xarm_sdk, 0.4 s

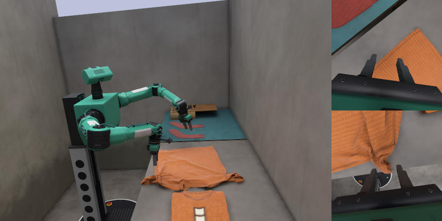R 465 -295 158, -6 0 -100, 0 -100 0, 45. L 663 217 162, 23 14 -96, 67 -74 6, 48. Base. Camera 692 -1558 840, -11 95 -28, 99 9 -8
right.set_servo_cartesian([465.2, -295.2, 157.9, -179.7, 3.2, -0.2])
right.set_gripper_position(351)
left.set_servo_cartesian([662.6, 217.4, 162.2, 176.6, -15.1, 43.4])
left.set_gripper_position(368)
base.move(0.0, 0.0, 0.0)

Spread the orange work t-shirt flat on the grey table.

right.set_servo_cartesian([476.2, -303.6, 141.1, -180.0, 1.9, -0.5])
left.set_servo_cartesian([588.2, 192.4, 144.1, 176.1, -10.0, 59.9])
left.set_gripper_position(391)
base.move(0.0, 0.1, 0.0)
